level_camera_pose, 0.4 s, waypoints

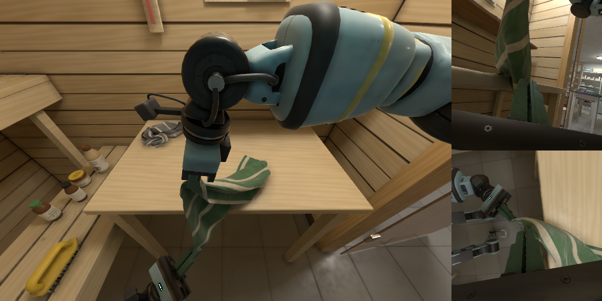R -65 248 185, -26 96 -2, -10 0 100, 2. L -83 475 123, 67 -44 60, 67 1 -74, 2. Base. Head 0 42. Camera 1263, 0 67 74, 100 0 0
R484562296474596498490500600002 L479619281567456560567501426002 B500500500 E500500

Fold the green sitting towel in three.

R486560296473596498491500600001 L476616281569459559565501424000 E499500
